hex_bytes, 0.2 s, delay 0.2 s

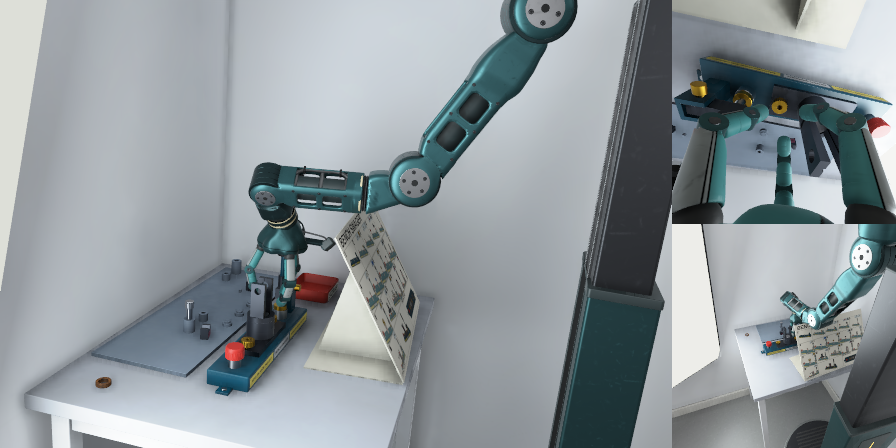R -89 455 1162, -8 100 -1, -52 -5 -85, 43, tips 0 -30 153, 26 15 152, -26 15 152. Base. Camera 563, 2 25 97, 100 -8 0

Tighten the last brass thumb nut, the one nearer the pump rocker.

7FB7D285E800800800B47800800800800800800800800800800800800
